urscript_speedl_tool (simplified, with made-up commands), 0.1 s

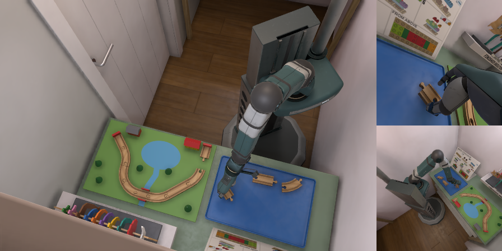R 36 1481 303, 5 100 -3, -70 1 -71, 34, tips 15 13 124, 15 81 126, 7 43 74. Base. Camera 2308, -9 92 39, 100 9 0

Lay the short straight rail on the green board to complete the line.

speedl(in_tool([-0.002, 0.002, 0.007, 0.00, 0.00, 0.00]), a=5)
rq_move(164)
set_thumb([0.000, 0.000, 0.000])
set_index([0.000, 0.000, 0.000])
set_middle([0.000, 0.000, 0.000])
set_base([0.000, 0.000, 0.00])
